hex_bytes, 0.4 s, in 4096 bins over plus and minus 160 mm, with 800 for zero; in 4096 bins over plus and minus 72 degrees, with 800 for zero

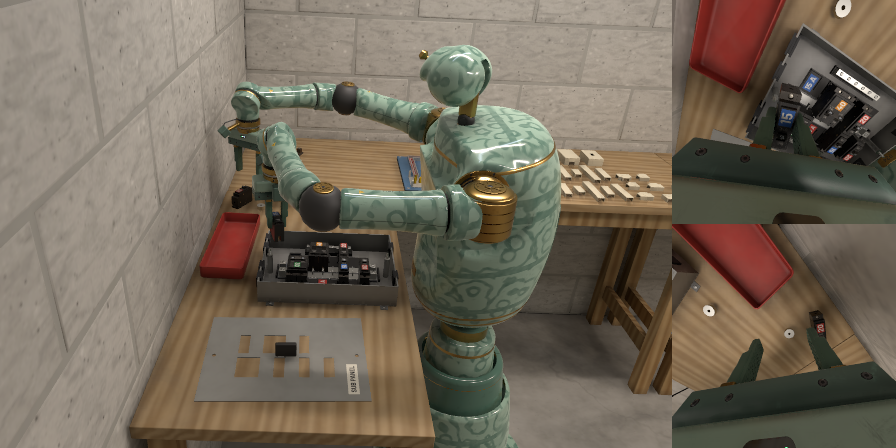R -226 646 1533, -1 100 0, -87 -1 50, 62. L -119 657 1232, -1 100 0, 96 1 27, 23. Base. Camera 1661, 2 47 88, 100 -4 0

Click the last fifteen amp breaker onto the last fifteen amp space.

80080080080080080070B919A339848037FD985FCC800800800
